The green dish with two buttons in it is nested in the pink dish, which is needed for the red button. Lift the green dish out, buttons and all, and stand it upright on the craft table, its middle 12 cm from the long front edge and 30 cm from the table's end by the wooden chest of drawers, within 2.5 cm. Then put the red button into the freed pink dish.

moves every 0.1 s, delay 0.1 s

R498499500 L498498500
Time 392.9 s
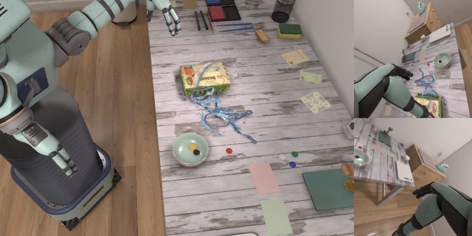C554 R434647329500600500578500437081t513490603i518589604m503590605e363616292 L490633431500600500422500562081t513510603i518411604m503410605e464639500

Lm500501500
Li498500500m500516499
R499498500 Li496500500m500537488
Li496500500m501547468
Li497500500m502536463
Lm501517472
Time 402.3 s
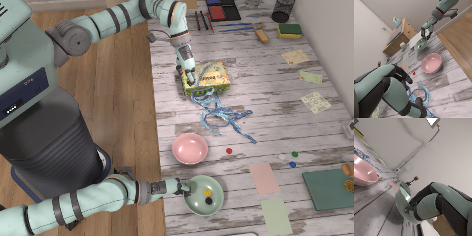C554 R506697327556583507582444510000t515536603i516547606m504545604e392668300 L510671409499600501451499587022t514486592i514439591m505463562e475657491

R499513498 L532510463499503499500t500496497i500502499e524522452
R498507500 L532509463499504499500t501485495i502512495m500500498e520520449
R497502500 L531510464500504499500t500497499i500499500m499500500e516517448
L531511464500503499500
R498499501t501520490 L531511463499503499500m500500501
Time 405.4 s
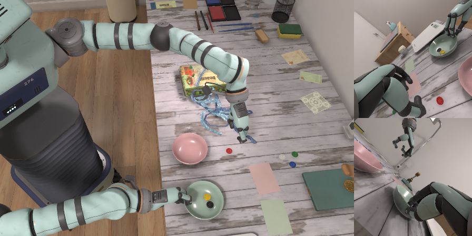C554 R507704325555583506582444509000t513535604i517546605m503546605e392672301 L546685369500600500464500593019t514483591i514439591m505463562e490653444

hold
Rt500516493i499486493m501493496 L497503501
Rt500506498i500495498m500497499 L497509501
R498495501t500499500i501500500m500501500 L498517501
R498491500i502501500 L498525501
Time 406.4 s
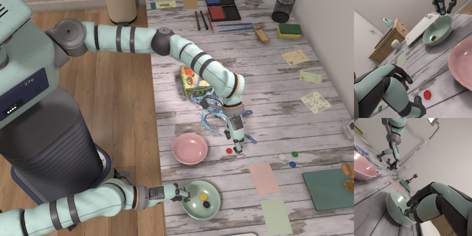C554 R504695324554584506584446509006t512531604i517550605m503550605e390665297 L546702370500600500463500593019t514483591i514439591m505463562e490660447

R481472499499500504500 L498516499
R485478499499499503500t500493500 L498512500
R490485500500499502500 L499506501
R494493500 L499502501
R497497500
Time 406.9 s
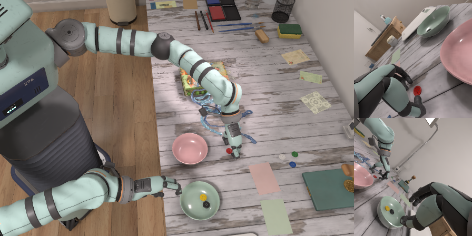C554 R496683323549587506587451510035t512516604i517563605m503563605e385653292 L546711370500600500463500593019t514483591i514439591m505463562e489665446

hold
hold
L498500499
L498502499501501500500
L498503500
L498502500
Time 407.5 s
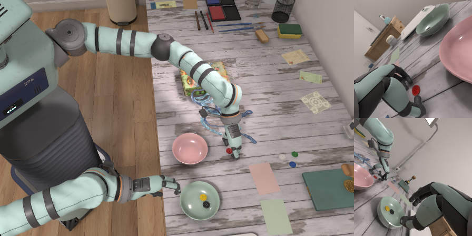C554 R495683323548587506587451510035t512516604i517563605m503563605e385653292 L546712369500600500464500593019t514483591i514439591m505463562e489665445

hold
hold
Lt501497500i500502501
Lt501495500i500504501
hold
Li500504501
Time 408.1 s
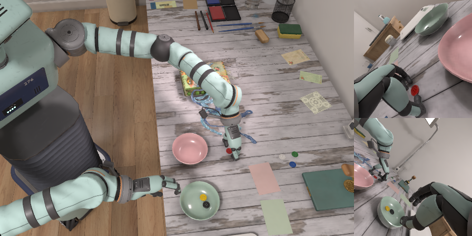C554 R495683323548587506587451510035t512516604i517563605m503563605e385653292 L546713369500600500464500593017t514481590i514440591m505463562e489666445

Lt500498500i500504501
Li500504501
Lt500498500i500505500
Lt500497500i500505500
Lt500499500i500501500
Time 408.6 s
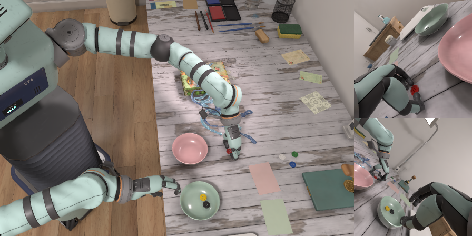C554 R495683323548587506587451510035t512516604i517563605m503563605e385653292 L546713369500600500464500593010t514477591i515446591m505463562e489666445

Lt500499499i500501499m500500499
Lt500498499i500503499m500500497
L499499501t500498499
L499497501t500497499m500500497
L499494501i501504499m500500497
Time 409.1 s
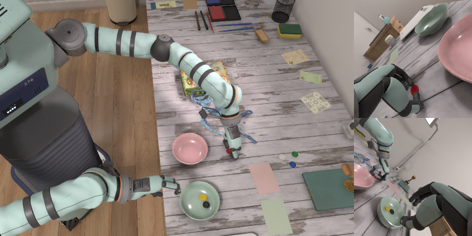C554 R495683323548587506587451510035t512516604i517563605m503563605e385653292 L546713369500600501464499593009t514476590i515446591m505463560e489666445

L498491501
L498486500t501496499i501504499m500500497
L498481500
L498477500
L498475500m500499498
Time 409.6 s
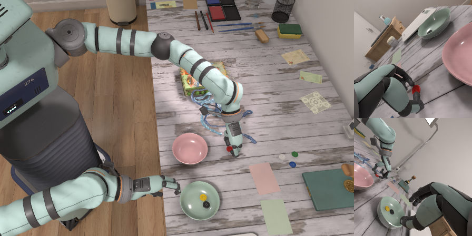C554 R496683323548587506587451510035t512516604i517563605m503563605e385653292 L546708369500600501464499593009t515476591i515447592m505463556e489663446

L498479500
L498486500
L499493500
L499496500
hold
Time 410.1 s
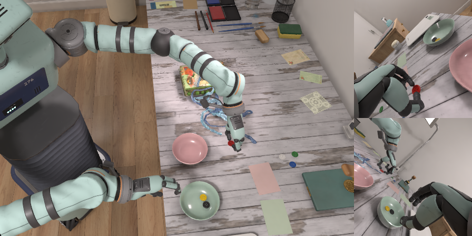C554 R495683323548587506587451510035t512516604i517563605m503563605e385653292 L546699369500600501464499593009t515476591i515447592m505462554e490660445

hold
L492498500500498500500
L485498500500495500500
L476497499499492499500
L467497499499490500500
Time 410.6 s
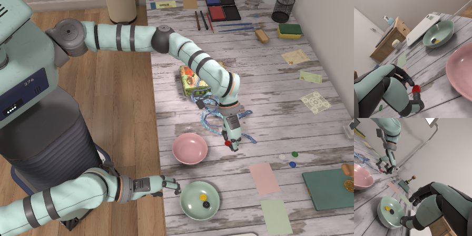C554 R496683323548587506587451510035t512516604i517563605m503563605e385653292 L542699369500600501459499591009t515476591i515447592m505462554e490659448

L462497499499488500500e499489517
L461498498500487500500
L461499498500488501500
L463500498500489501500
L469506498500491501500
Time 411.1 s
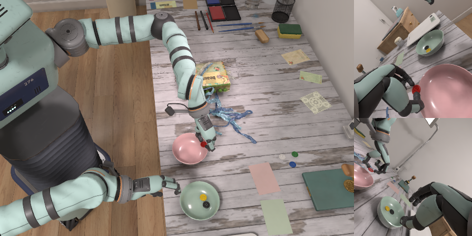C554 R495683323548587506587451510035t512516604i517563605m503563605e385653292 L522699368501600500440501580009t515476591i515447592m505462554e489653459

L476513499500494501500
L485518499
L492519499
L496516500
L498512501
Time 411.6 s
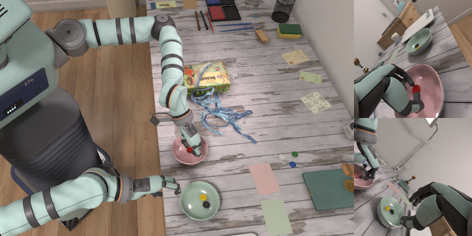C554 R496683323548587506587451510035t512516604i517563605m503563605e385653292 L513708368500600500434500575009t515476591i515447592m505462554e489656460

L499507501
L499503500
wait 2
Lt500497499
Lt500499500i500501500
Lt500501500i500499500
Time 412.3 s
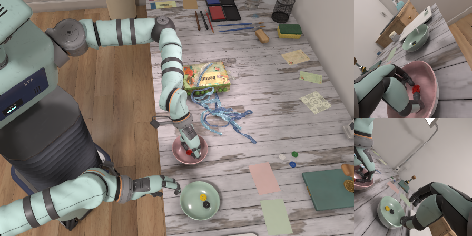C554 R495683323548587506587451510035t512516604i517563605m503563605e385653292 L513711368500600500434500575009t515476591i515447592m505462554e489658459

Lt500502500i500498500
Lt500503500i500497500
Lt500503500i500497500
Lt500501500i500497500m500501502
Li499498500m500501503
L499497500t499502500i499497500m500500505
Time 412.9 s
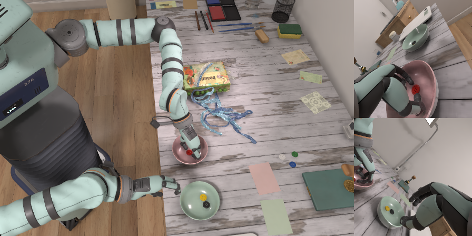C554 R495683323548587506587451510035t512516604i517563605m503563605e385653292 L513711368500600500434500575014t515479591i515443592m505463555e489658459

L499494500t499504500i499495500m500500505
L499489500t499504500m500500505
L498481500
L498473501
L496467504
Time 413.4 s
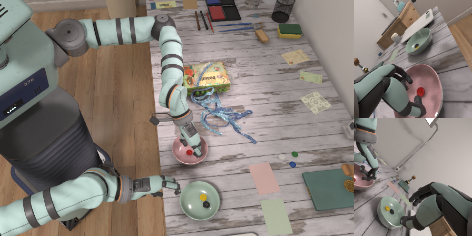C554 R496683323548587506587451510035t512516604i517563605m503563605e385653292 L513706368500600500434500575020t514483591i514438592m505463562e489656460

L493462507m500500501
L490460510
L488461511500500500500
L491469509
L494479506
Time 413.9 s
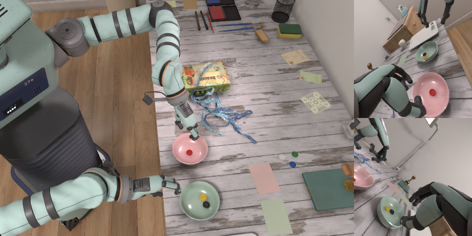C554 R495683323548587506587451510035t512516604i517563605m503563605e385653292 L509686372501600499434501575020t514484591i514438592m505463563e487646464

L496489502
hold
hold
hold
hold
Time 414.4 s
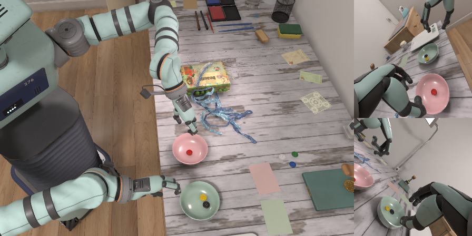C554 R496683323548587506587451510035t512516604i517563605m503563605e385653292 L508683373500600500434500575020t514484591i514438592m505463563e486644466

hold
hold
L499499500
hold
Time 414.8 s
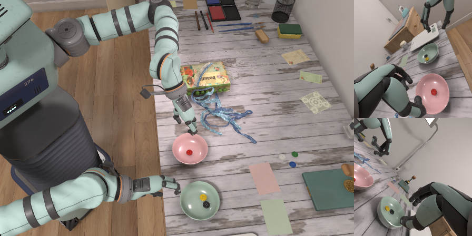C554 R495683323548587506587451510035t512516604i517563605m503563605e385653292 L508683373500600500434500575020t514484591i514438592m505463563e486644466

hold
hold
hold
hold
hold
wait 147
done
